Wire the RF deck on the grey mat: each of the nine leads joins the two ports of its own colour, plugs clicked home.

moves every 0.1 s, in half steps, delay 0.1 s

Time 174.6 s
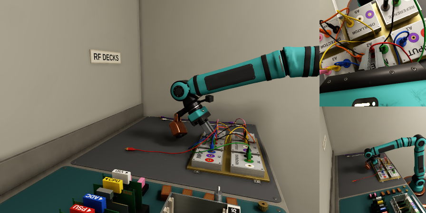C511 R558575444553580470450500413012

R482498503
R496496501
R514496502
R527494503
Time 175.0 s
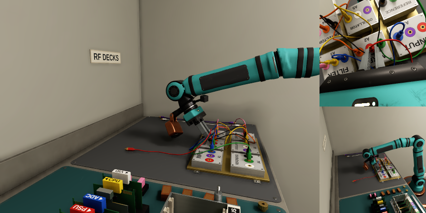C511 R554575445553580470450500413012

R526496501
R514496499
hold
hold
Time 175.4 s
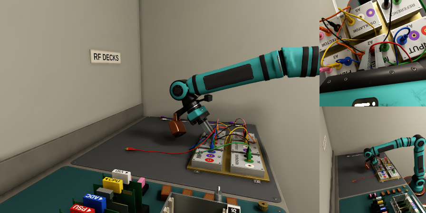C511 R558575446552580470450500413012

R500498500501500502500
hold
R502502499504500502500
R502506499
R503508498
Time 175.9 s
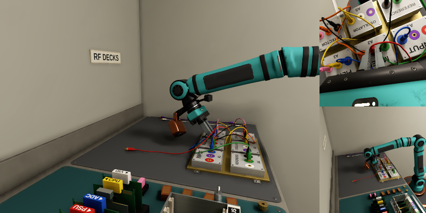C511 R558575446552580471450501413012

R503510498
hold
hold
hold
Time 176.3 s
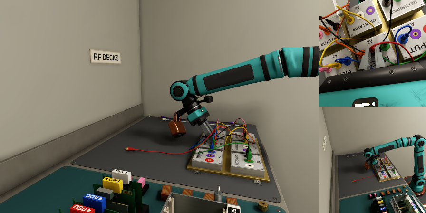C511 R558576446552581471450501413012

R505510496
R505514496
R506516495
R506518495
R506518495
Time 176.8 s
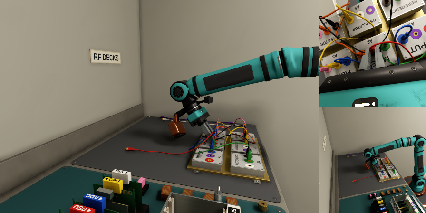C511 R558576446552581471450501413012

hold
hold
R506514495
R506516495
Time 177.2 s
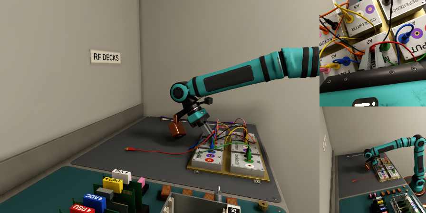C511 R558577446552581472450501413012

hold
R505514496
R503506498
R499496498
R499494498
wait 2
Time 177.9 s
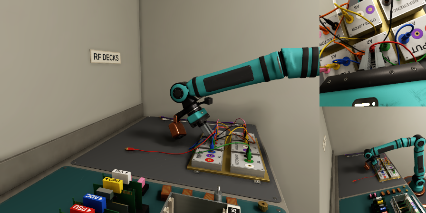C511 R558577446552581471450501413012

R499494498498500501510
R499494498498500501509
hold
hold
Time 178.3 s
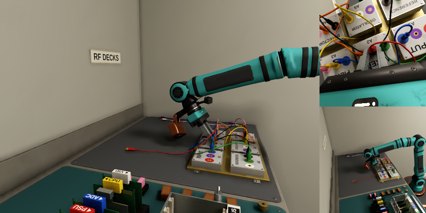C511 R558577446552581471450500413021

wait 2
R486476508
R468456518501500502500
R445448532505500506500
R434448538509500516500
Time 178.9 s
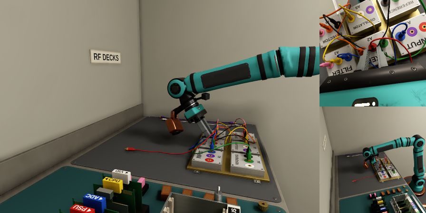C511 R554572448551581471450501413021

R445426532517500530500
R458404518524500544511
R434416501529494553500
R390450488531488557500
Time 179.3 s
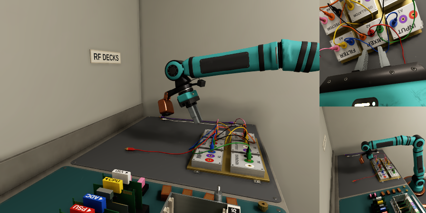C511 R543558454533593481450500413032

R361484484529482558500
R362492483528480559500
R378492484526480563500
R386494486524480564500
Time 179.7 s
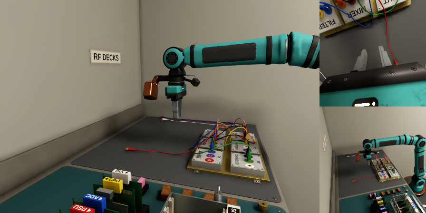C511 R516555451494600503462501408032

R391496485522480565500
R391500485521480566500
R391506485519480568500
R392520487516480567500
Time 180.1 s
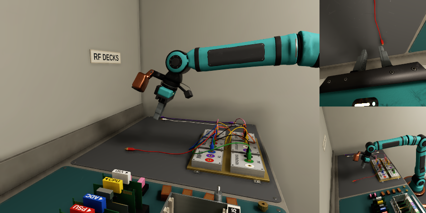C511 R498555449459590512472500404032

R397552487513480562500
R407580488511482556500
R433586492506488543500
R458572496504494529500
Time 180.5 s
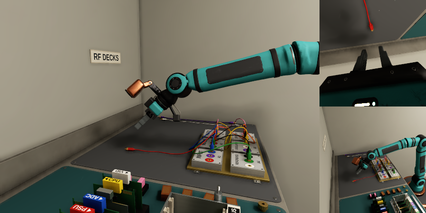C511 R479565447427568511485500401032

R482542498
hold
hold
hold
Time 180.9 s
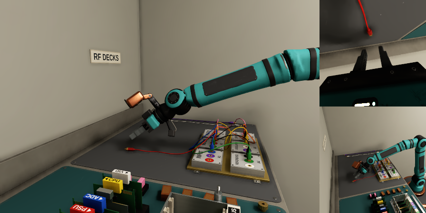C511 R475573447421561511486500401032

R502498499
R500506500
R490548500
R481590501501498502500
R484586502
